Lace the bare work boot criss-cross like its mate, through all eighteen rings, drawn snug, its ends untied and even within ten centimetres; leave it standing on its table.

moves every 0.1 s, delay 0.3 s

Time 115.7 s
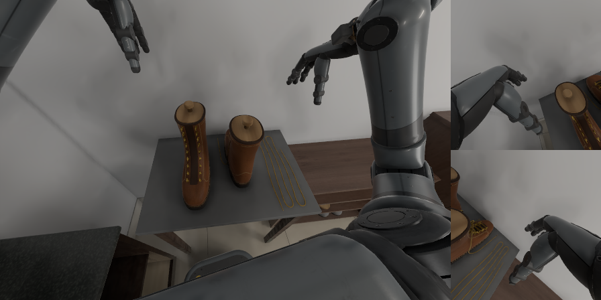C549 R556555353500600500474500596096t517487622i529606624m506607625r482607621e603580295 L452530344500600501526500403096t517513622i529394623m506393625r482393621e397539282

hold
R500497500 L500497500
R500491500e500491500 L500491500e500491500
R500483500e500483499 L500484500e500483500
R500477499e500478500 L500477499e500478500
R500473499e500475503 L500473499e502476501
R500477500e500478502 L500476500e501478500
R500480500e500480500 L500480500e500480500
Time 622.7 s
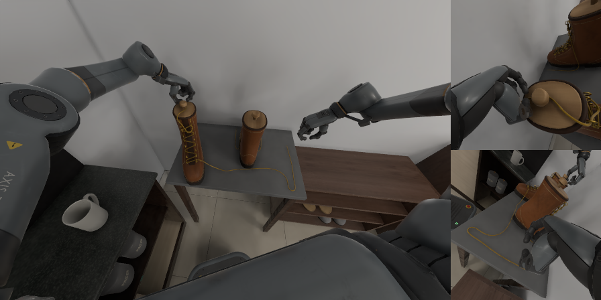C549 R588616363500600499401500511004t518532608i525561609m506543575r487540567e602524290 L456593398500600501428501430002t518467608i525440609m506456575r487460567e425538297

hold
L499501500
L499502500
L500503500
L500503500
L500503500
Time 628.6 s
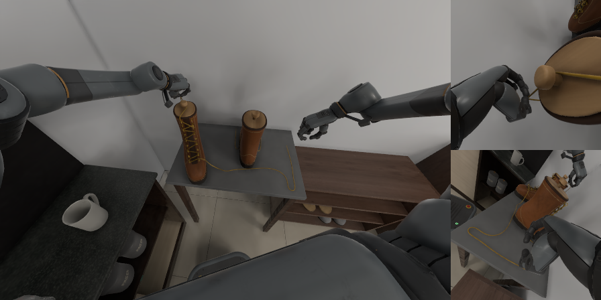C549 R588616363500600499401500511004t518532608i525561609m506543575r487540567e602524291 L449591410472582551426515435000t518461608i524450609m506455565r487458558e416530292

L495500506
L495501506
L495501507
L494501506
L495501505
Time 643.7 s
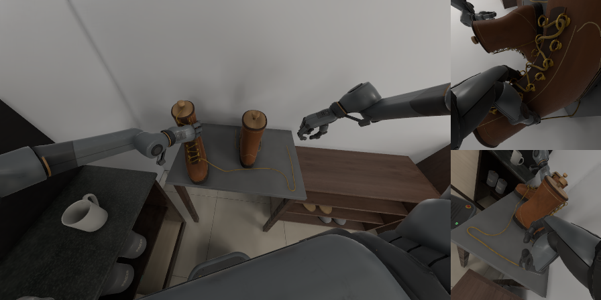C550 R588617363500600498401500511004t518532608i525561609m506543575r487540567e602524290 L458618380489543590401502487077t519498624i528403625m506404625r483405621e389557275

Li499519501m501511499r502506501
L499497498
L498498498
L498500498i499519501m501511499r502506500
L497502498t502467497m500512499r500504500
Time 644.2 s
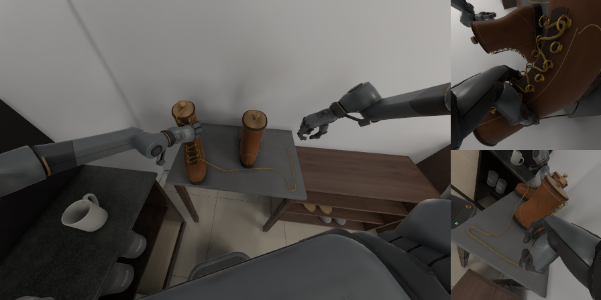C550 R588616363500600498401500511004t518532608i525561609m506543575r487540567e602524290 L457619380489543590401501488077t517498624i528404625m506404625r483404621e389557274

L496503497
hold
L496504498
hold
L499497498500500500500
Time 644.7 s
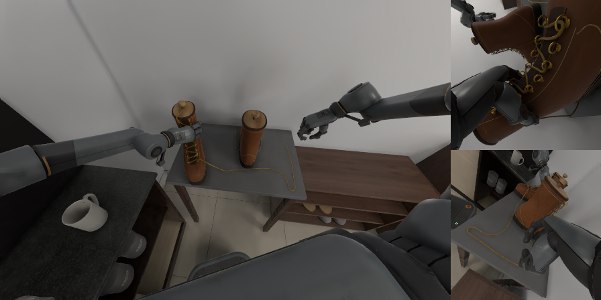C549 R587616363500600499401500511004t518532608i525561609m506543575r487540567e602524290 L457619380490542590401502488077t517497624i528403625m506403625r483402621e389556275

hold
hold
hold
hold
hold
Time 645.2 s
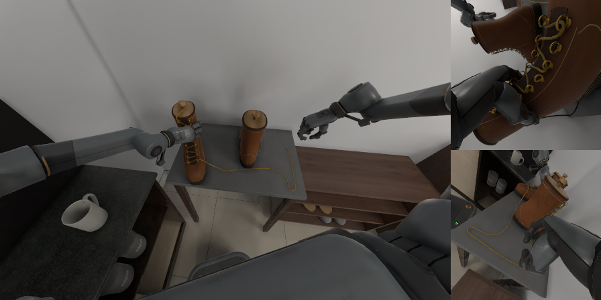C550 R588616363500600498401500511004t518532608i525561609m506543575r487540567e602524290 L457619380490542590401502488077t517497624i528403625m506403625r483403621e389556275

hold
L500496498500500500500
hold
hold
hold
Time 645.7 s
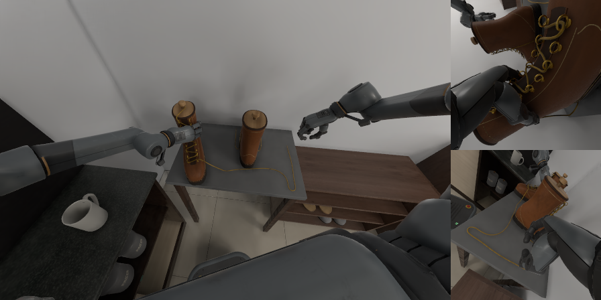C550 R588616363500600498401500511004t518532608i525561609m506543575r487540567e602524290 L457619380489543590401501488077t517497624i528403625m506404625r483403621e389556275

hold
L499500499t500482500i499511501m500507500r500503500
Lt500498500i500501500m500501500r500501500
Lt500501500i500499500m500499500r500499500
Lt500501500i500498500m500498500r500498500
Lt500502500i500498500m500498500r500498500
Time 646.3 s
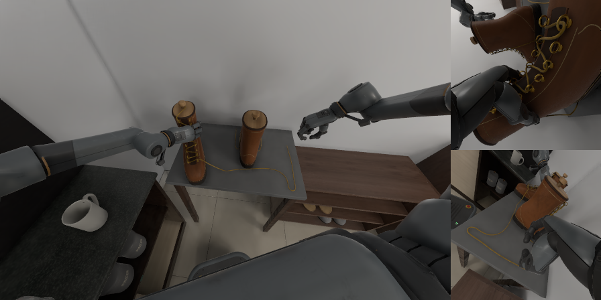C550 R588616363500600498401500511004t518532608i525561609m506543575r487540567e602524290 L457619380489543590401501488078t517497624i528403625m506403625r483403621e389557275

Lt500502500m500498500r500498500
L499500499t500510500i501495500m500492500r499493500
Lt500513498i501495499r499493500
Li500495499r499494500
Lr500496500
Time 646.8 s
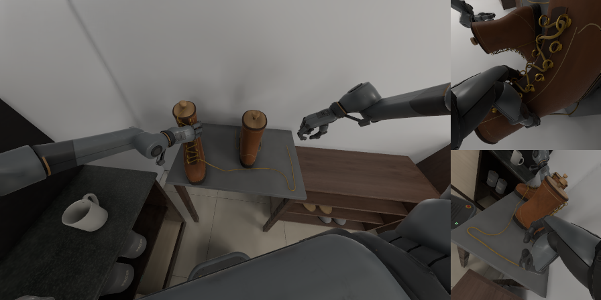C549 R588616363500600499401500511004t518532608i525561609m506543575r487540567e602524290 L457619380489542590401501488084t517501623i528400624m506400625r483399621e389557275

hold
Lr500500501
hold
Lr500502501
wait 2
Lr500502500
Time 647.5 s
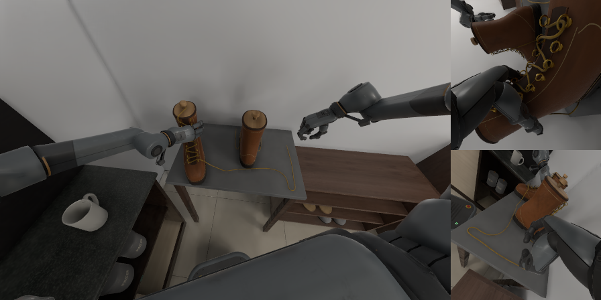C549 R588616363500600499401500511004t518532608i525561609m506543575r487540567e602524290 L457618380489542590401501488096t517514621i529394623m506393625r482390621e389557275

hold
Lr500503500
hold
hold
hold
Lt500499500
hold
Lr500501501
hold
hold
hold
Lr500500499
Lr500500499
hold
hold
Lr500500501
hold
Lr500500501
hold
hold
hold
hold
hold
Lr500501500
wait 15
L499500497
L500499493500500500500
L501497487500501500500e491510488
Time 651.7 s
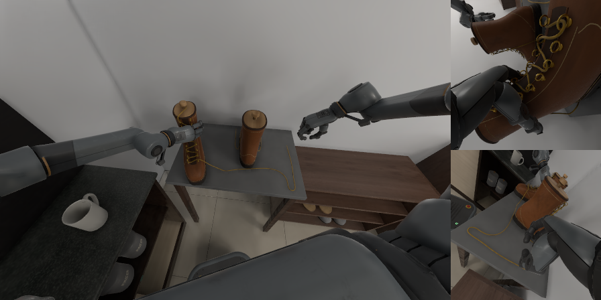C549 R588616363500600499401500511004t518532608i525561609m506543575r487540567e602524290 L457618380489542590401501488096t517512621i529394623m506393625r482393621e389557275

L501494482e490498490
L503491480e492486492
L503488477
L504482471
L504475467
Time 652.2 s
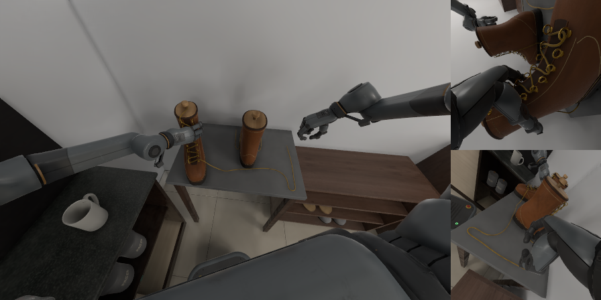C549 R588617363500600498401500511004t518532608i525561609m506543575r487540567e602524290 L458617376490542590401501489096t517512621i529394623m506393625r482393621e386559271

L504471467500499500500
L503473472
L502481481e497476489
L501489490e499486494
hold
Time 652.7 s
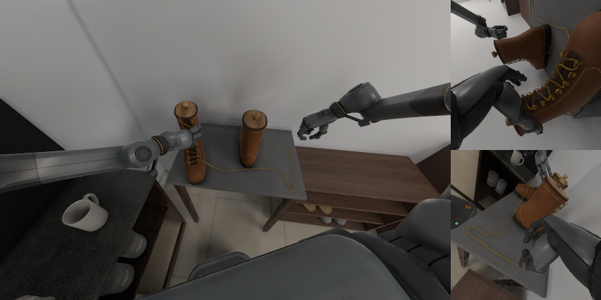C549 R588616363500600498401500511004t518532608i525561609m506543575r487540567e602524290 L460605360490542590401501488096t517513621i529394623m506393625r482393621e382543265

hold
hold
hold
hold
hold
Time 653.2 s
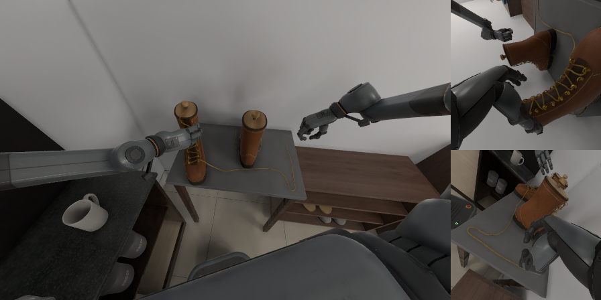C549 R588617363500600498401500511004t518532608i525561609m506543575r487540567e602524290 L460600354490542590401501488096t517513621i529394623m506393625r482393621e381536261

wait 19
Lm500513500r500505501
Li500501500m500539491r502528499
Lm500557469r505559478
Lm500548455r504559453
Lm500525460r502536452
Lr500510466
hold
